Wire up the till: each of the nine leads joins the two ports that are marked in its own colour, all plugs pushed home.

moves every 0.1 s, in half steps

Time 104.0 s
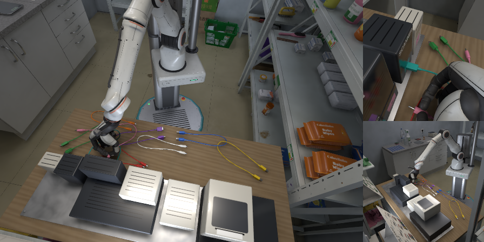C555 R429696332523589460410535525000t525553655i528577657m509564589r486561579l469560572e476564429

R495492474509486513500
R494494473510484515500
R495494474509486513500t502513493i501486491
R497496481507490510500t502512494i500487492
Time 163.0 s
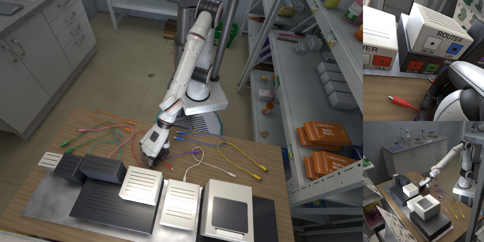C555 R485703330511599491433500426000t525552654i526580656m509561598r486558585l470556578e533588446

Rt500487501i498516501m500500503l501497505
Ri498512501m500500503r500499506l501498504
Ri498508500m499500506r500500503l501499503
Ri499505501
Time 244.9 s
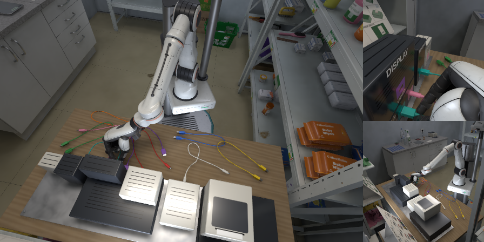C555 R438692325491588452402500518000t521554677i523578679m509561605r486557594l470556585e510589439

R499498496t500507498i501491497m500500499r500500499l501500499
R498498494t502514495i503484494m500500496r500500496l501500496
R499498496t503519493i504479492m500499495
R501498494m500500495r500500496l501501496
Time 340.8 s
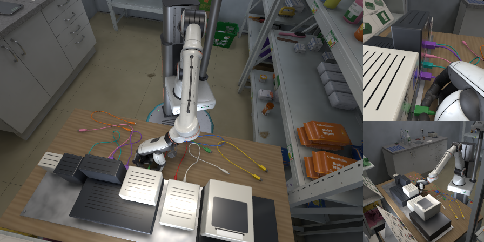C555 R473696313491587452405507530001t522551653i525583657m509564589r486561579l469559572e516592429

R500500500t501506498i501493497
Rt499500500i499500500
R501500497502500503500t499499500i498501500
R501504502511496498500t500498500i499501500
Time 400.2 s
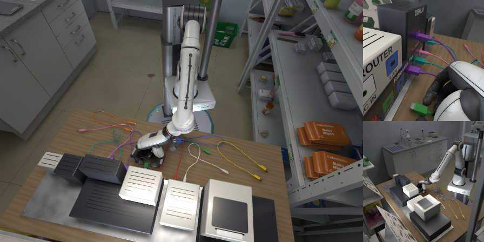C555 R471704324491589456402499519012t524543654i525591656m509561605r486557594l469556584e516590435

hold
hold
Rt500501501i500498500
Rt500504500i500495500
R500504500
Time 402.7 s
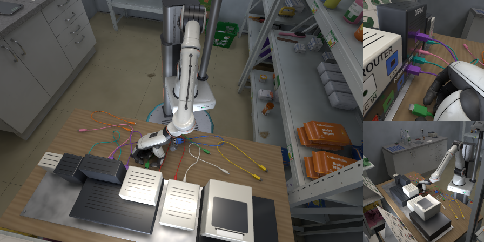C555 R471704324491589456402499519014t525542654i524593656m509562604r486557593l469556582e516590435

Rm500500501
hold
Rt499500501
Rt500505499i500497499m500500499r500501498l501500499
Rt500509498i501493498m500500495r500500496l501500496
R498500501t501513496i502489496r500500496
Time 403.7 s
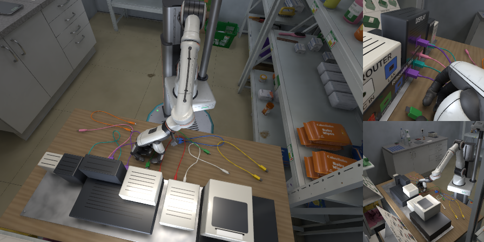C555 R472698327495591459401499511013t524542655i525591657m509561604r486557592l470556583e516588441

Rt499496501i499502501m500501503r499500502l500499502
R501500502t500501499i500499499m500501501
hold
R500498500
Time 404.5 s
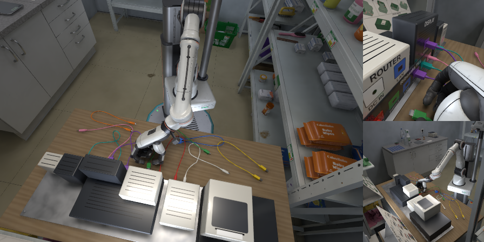C555 R473699323499589455400500502014t524542655i525592656m509562605r486557594l469555584e516588443

R498530497493488500500
R499518503496494501500
R501508502
R501504502
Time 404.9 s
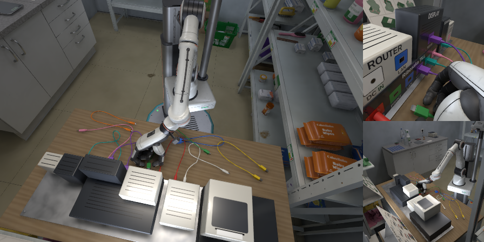C555 R473703323501588453400500497014t524542655i525592656m509562605r486557594l469555584e515588442

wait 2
R498500501i500499500
Rt500504500i500495500
hold
Rt500504500i501495500
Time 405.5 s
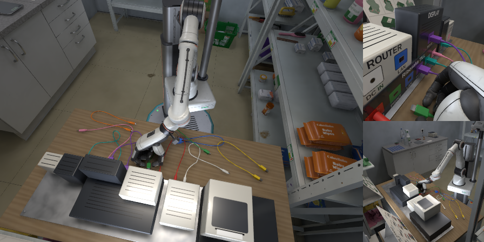C555 R473703323501588453400500498009t525544655i525588657m509561605r486557594l469555584e515588442

Rt500503500i501495500
Ri501495500
Rt499503500i500495500
Rt499503500i500495500
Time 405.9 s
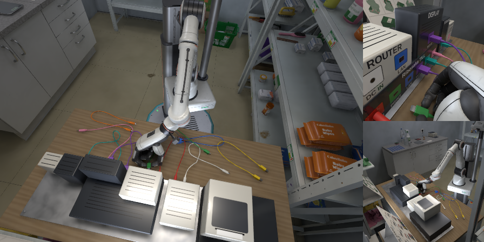C555 R473703323501588453400500498005t525547655i526584657m509561605r486557594l469555584e515588442

Rt500501499i500498499
Rt500506497i501494497m500500497r500501497l501501497
Rt501509496i502491495m500499495r500500496l501501496
Rt501510496i502490496r500500496
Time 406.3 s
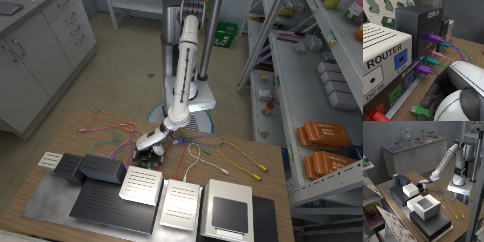C555 R473703323501588453400500498002t524548654i526581656m509561602r486557591l470556582e515588442

Rm500500495r500500496l501501496
Rm500500495r500500496
Rr500501496l501501497
Rm500500496r500501496l500501497
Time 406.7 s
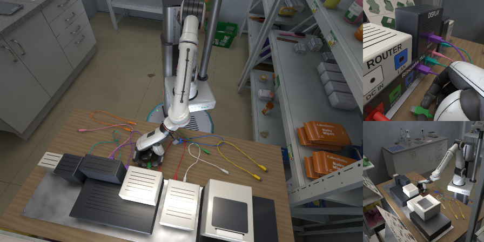C555 R473703323501588453400500498001t525548654i526581657m509561596r486557586l470557578e515588442

R501502502t501510496m500500496r500501496l500501497
R501504502
R500506500m500501497r500501497l500501497
R500508500
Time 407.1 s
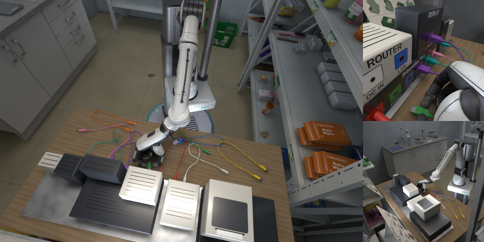C555 R473703323501588453400500497002t525548654i526581657m509561592r486558582l469559574e515588441

Rm500502498r500502498l500501498
R499506503
Rm500502498r499502499
hold
hold
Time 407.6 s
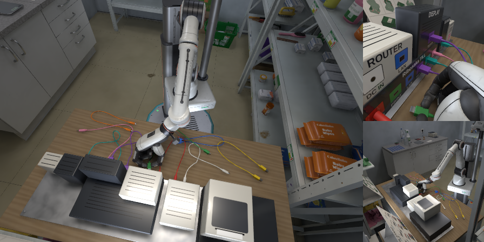C555 R473703322501588453400500497003t525548654i526581657m509564589r486560580l469560572e515588441

R499508503
R499512503
R499514503
hold
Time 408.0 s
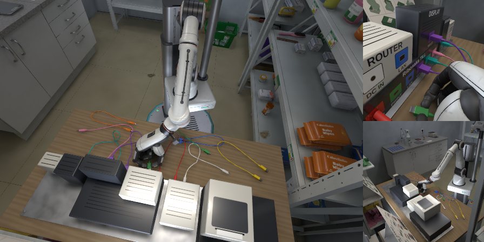C555 R473704322501588453400500497003t525548654i526581657m509564589r486560580l469560572e515588441

hold
hold
R498486504t500512496i501489495m500499501
R499458506t501519492i503482490l501499501
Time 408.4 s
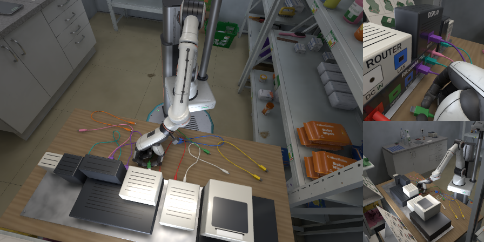C555 R473702323501588453400500498003t525549654i526581657m509564589r486560580l469560572e515588442

R501426504500502500500t502522489i504479487
R504406507t503523489i505478487l501500500
R511402509502504499500r500501499
R516402509502506499500m500501499
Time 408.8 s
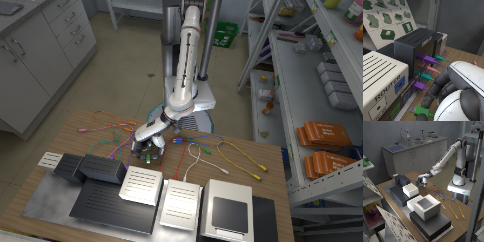C555 R473685324500588453400500500002t525549655i526581657m509563590r486560580l469559573e517587452

R520404508503508501500
R521402510503508501500
R528404510503508498500
R537408509503508498500
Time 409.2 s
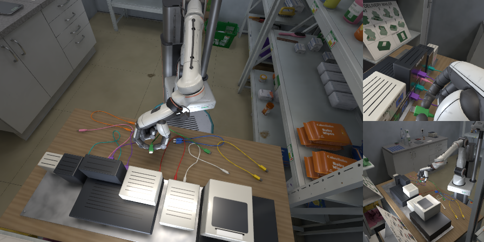C555 R479662326497589455400500507003t525549655i526581657m509564589r486561580l469559573e518586459

R552422506503506501500
R568436505503506501500
R583454505502508499500
R593468503502508499500
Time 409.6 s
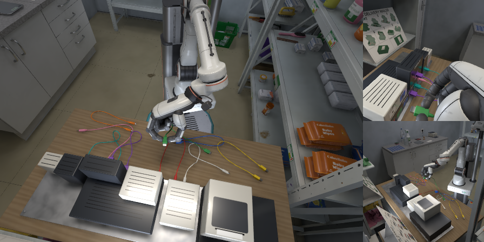C555 R494649327493590456401499513003t525549655i526581657m509564589r486561580l469559573e518586459

R598482502502508499500
R600490503503508498500
R599496501503508498500
R599498501503506498500
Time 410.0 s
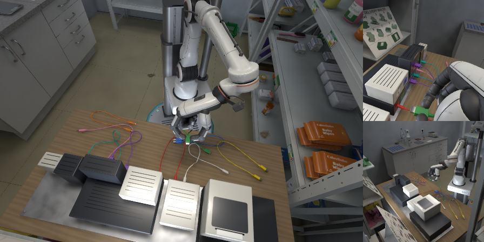C555 R515647328491590458402499519003t525549655i526581657m509564589r486561580l469559573e520587452

R600504498503506498500
R599508497502508499500
R597520490502508499500
R589532486503506498500
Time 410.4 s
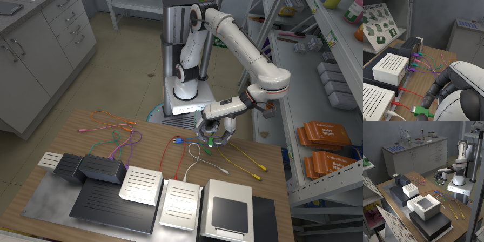C555 R536650326488591460403498525003t525549655i526581657m509564589r486561580l469559573e527589442

R578550479503506498500
R567564474502504499500
R557574469
R546576464
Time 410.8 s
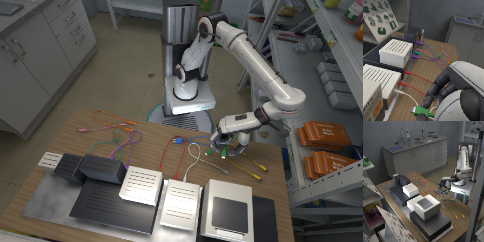C555 R549662321487591461404497528003t525549655i526581657m509564589r486561580l469559573e537594429

R533576456
R523574448
R511556452
R501534466
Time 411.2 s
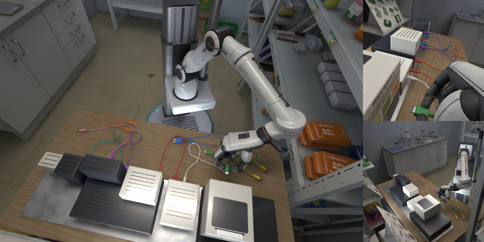C555 R554677310487591462404498528003t525549655i526581657m509564589r486561580l469559573e543601418

R497516481
hold
hold
hold
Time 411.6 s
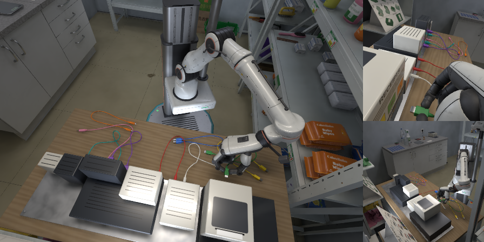C555 R554679309488591461404498527003t525549655i526581657m509564589r486561580l469559573e544602417

R498498501
hold
R498498497t504527486i506474484
R496496491502502499500t504528485i506473483
R493494483505502497500
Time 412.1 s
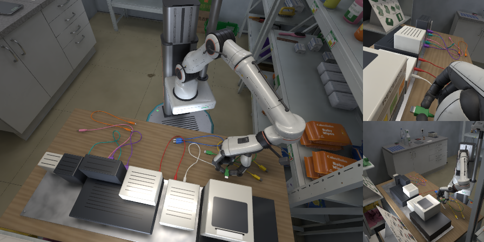C555 R554679307488592462404499528002t525549655i526581657m509564589r486561580l469559573e544603416

R493494476508502497500i506473482
R492494474508500497500
R494496473505500497500
R493496476505502497500
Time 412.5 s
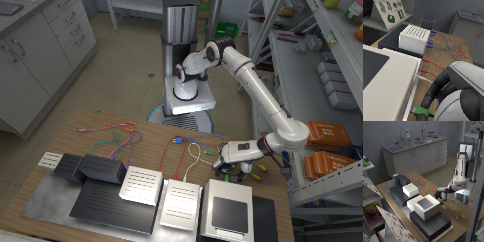C555 R553678302489594467404499529002t525549655i526581657m509564589r486561580l469559573e545607410

R493498483
R496498491502500499500
hold
hold
hold
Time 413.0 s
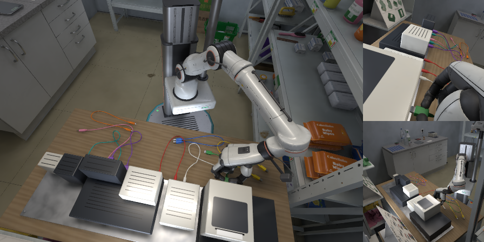C555 R552678300490595469404499529002t525549655i526581657m509564589r486561580l469559573e545610407

hold
R498498501497502499500
R499498498
R498498497
R497498495
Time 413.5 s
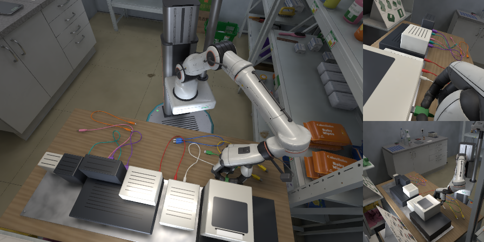C555 R552678299490594468405500530002t525549655i526581657m509564589r486561580l469559573e545610406

R497498495
hold
hold
R497498495502500499500
